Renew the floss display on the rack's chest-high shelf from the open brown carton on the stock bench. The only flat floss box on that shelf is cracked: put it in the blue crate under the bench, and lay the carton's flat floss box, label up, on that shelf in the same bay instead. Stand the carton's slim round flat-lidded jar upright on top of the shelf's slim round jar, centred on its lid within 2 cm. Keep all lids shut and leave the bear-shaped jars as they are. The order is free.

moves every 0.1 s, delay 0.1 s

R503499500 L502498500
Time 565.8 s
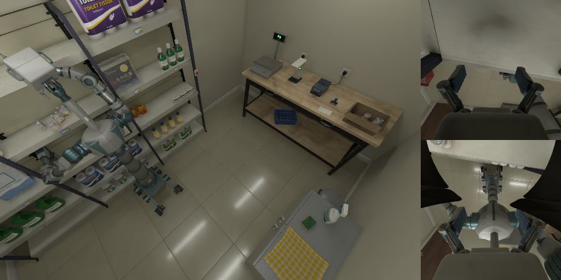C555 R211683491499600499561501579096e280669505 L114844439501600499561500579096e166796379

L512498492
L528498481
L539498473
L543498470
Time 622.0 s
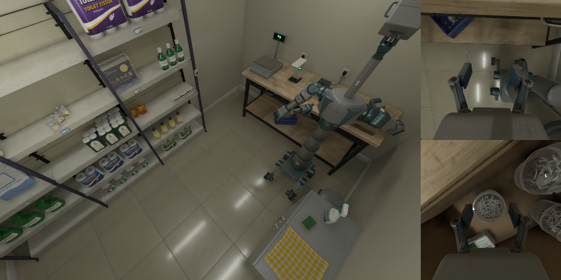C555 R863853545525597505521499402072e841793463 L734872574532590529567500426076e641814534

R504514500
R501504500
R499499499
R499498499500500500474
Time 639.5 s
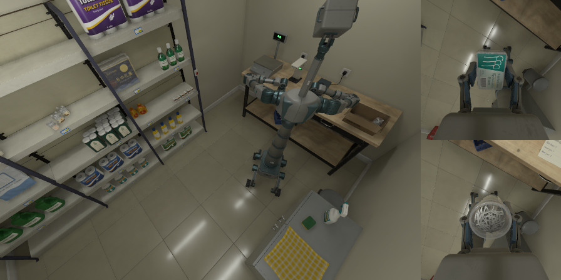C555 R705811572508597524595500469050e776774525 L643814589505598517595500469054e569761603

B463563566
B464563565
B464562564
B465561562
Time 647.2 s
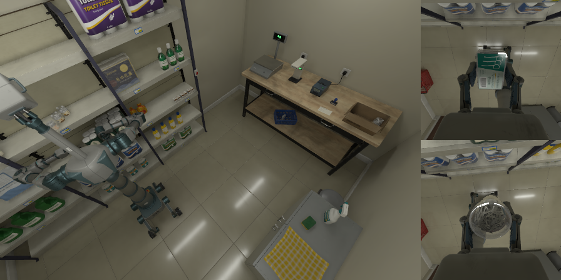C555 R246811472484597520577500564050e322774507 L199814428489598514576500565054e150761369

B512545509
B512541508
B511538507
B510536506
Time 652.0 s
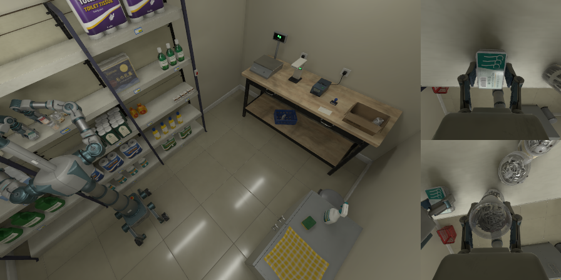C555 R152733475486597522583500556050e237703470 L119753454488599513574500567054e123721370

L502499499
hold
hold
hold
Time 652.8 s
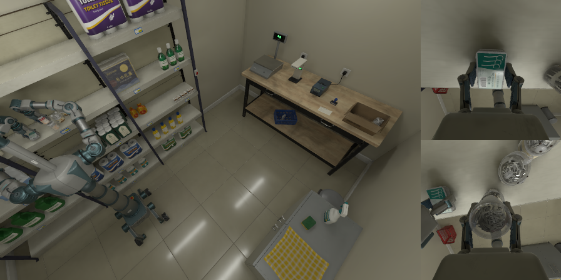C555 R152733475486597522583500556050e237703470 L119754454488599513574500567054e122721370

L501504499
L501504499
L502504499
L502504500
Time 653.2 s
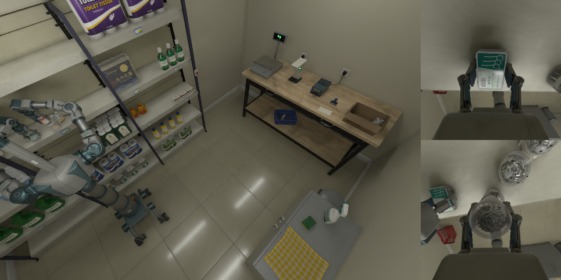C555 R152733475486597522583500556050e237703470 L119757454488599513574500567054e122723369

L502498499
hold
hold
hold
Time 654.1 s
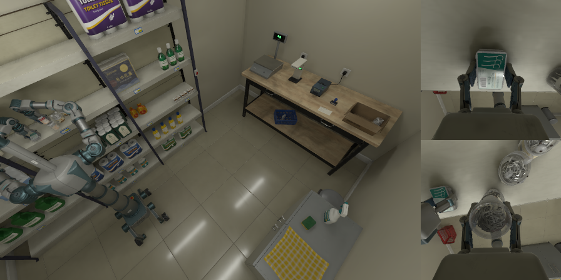C555 R152733475486597522583500556050e236703470 L119757454489599513574500567058e122723369

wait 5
L502498499
L502498498
hold
L502498499
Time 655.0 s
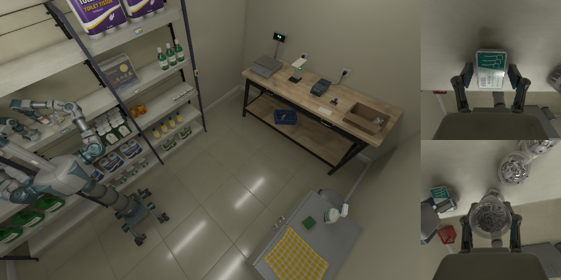C555 R152733475486597522583500556050e236703470 L119757454489599513574500567070e122723369

hold
L502497499
R502499500 L503487498
R503499501 L505476496500500500503
R503499501 L509473491500500500503
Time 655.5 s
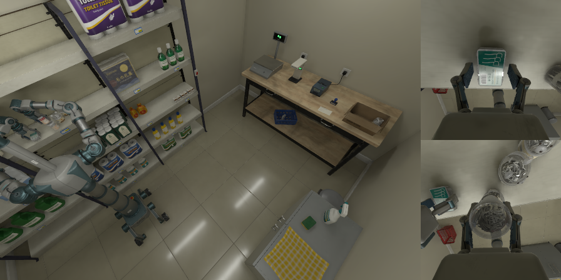C555 R152733476486597522583500556050e237703470 L119753453489599513574500567071e122722369

R503499501 L513477485500500500506
R503499501 L519486475
R503500500 L524495466500500500510e489498474
R502500499 L527500461
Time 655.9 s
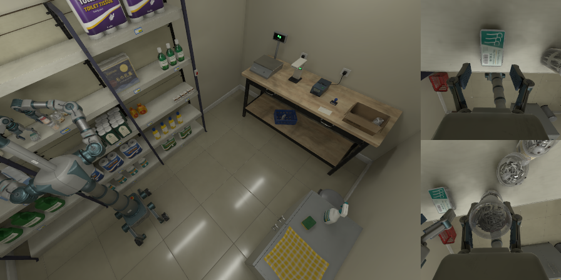C555 R153733477486597522583500556050e237703470 L125746445488598513574500567081e121718365

R502500499 L529501459500500500506
R502500500 L530502459
R502501500 L530502459499500499507e496492471
R502501500 L530502460e498488470
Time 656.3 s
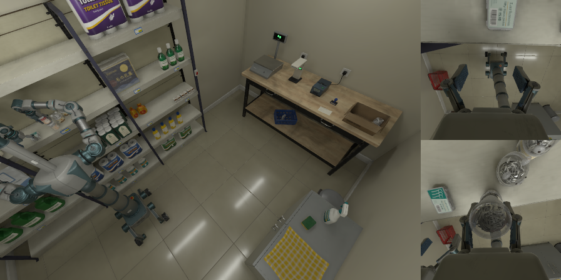C555 R153734476486597522583500556050e237703471 L137747428488598514574500567092e116718352

R502501500 L529501462e498494475
L520500475
L508500490
hold
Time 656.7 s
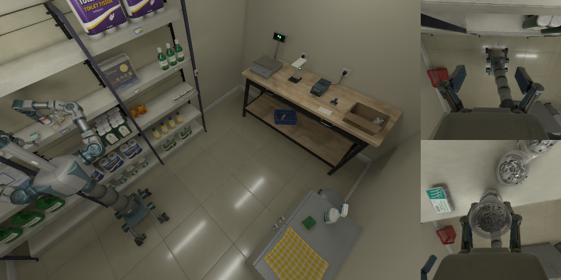C555 R153735476486597522583500556050e237704471 L145748414488598514574500567096e114715341

hold
hold
hold
L504498500
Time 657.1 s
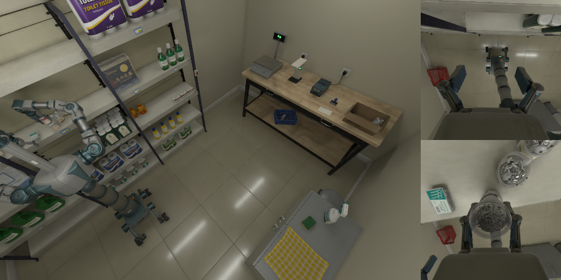C555 R152735477486597522583500556050e237704471 L145748415489599513574500567096e114715341

R504498499
hold
hold
hold
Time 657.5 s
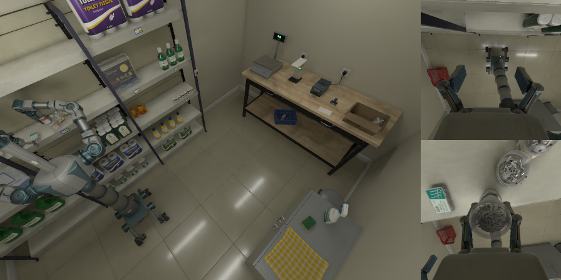C555 R153735476486597522583500556050e238704471 L146748415489599513574500567096e114715341

R502499499
R502501499
R502504500
R502505500
R502504500
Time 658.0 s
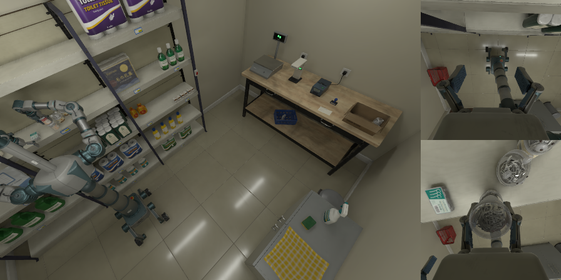C555 R153736476486597522583500556050e238704472 L145748415489599513574500567096e114715341

R503504500
R502498500
R502498500
hold
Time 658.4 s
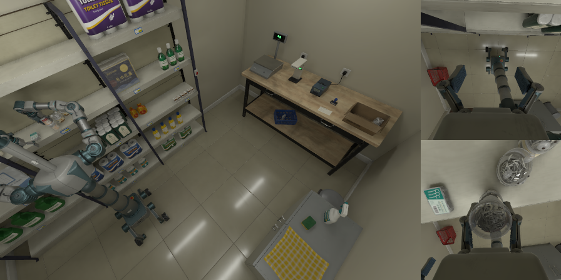C555 R153737476485597522583500556050e238705472 L146748414489599513574500567096e114715341

hold
hold
hold
R502498500500500500526
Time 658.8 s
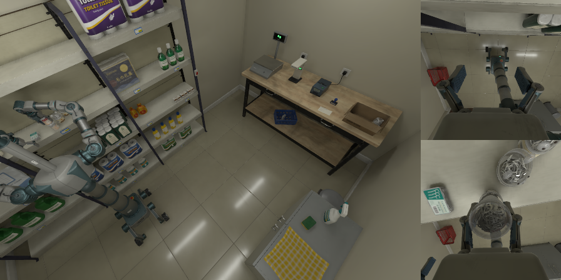C555 R153737476486597522583500556050e238705472 L145748415489599513574500567096e114715341

hold
hold
hold
hold
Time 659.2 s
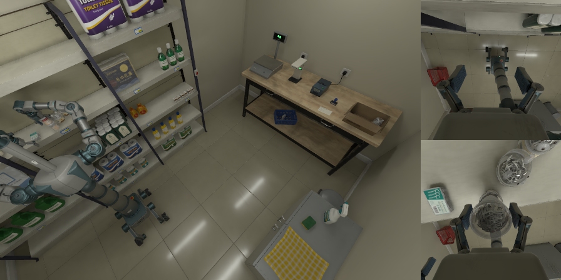C555 R153737476486597522583500556076e238705472 L145748415489599513574500567096e114715341

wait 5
R502499500
hold
hold
R510498490
R518497479
R522496475
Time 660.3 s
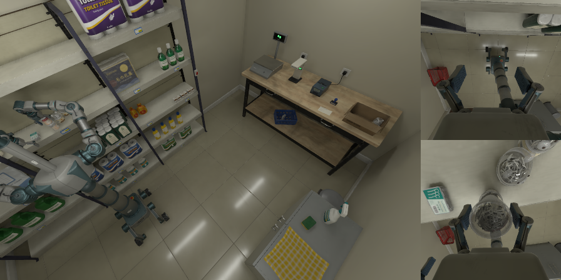C555 R154737475486597522583500556076e239705472 L145748415489599513574500567096e114715341

R525497477500500500507
R532499481
R540501485499500500511
R546502488
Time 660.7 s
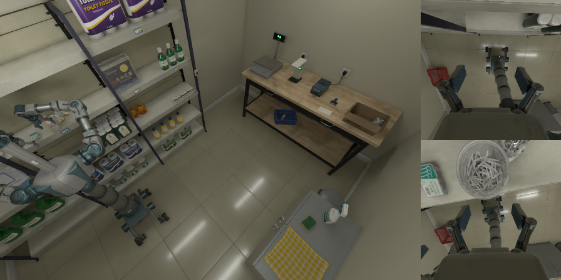C555 R164736465485596523583499556083e246703475 L145748414489599513574500567096e114715341

R550502490499500500507e534499513
R551502490
R548502490
R530501493
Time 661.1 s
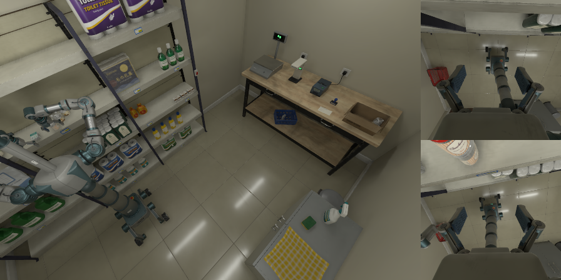C555 R183738459484596522583501556096e262702481 L146748415489599513574500567096e114715341

R511500498
hold
hold
hold
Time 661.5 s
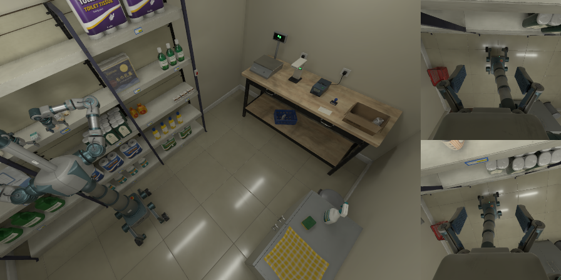C555 R191738457485596521583501556096e267703482 L146748415489599513574500567096e114715341

hold
R502498497
R501498497
hold
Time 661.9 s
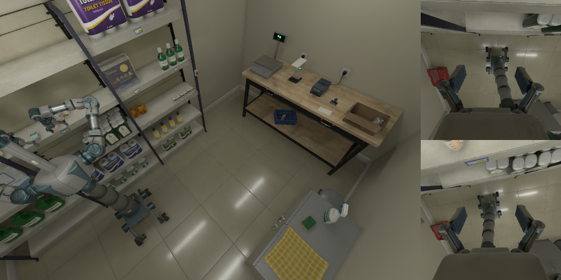C555 R190738457485597521583500556096e267703482 L146748415489599513574500567096e114715341

hold
hold
hold
hold
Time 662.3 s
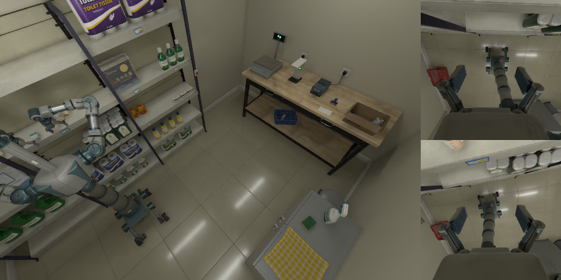C555 R190738457485597521583500556096e267703482 L146748415489599513574500567096e114715341

hold
hold
hold
hold
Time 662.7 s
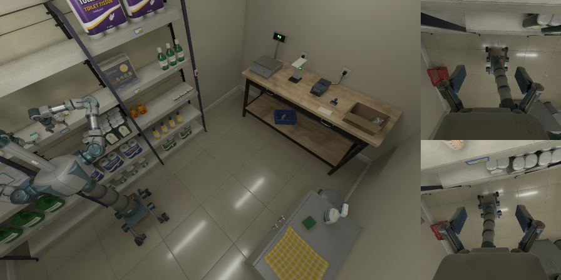C555 R190738457485597521583500556096e267703482 L146748415489599513574500567096e114715341

hold
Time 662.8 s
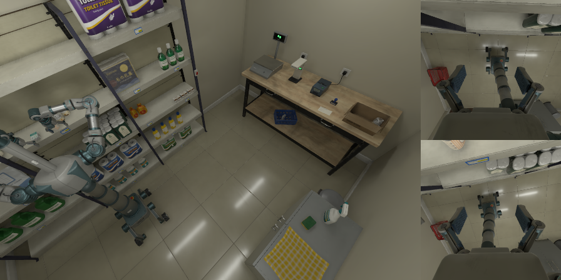C555 R190738457485597521583500556096e267703482 L146748415489599513574500567096e114715341

hold
hold
hold
hold
hold
hold
hold
R501498499
done
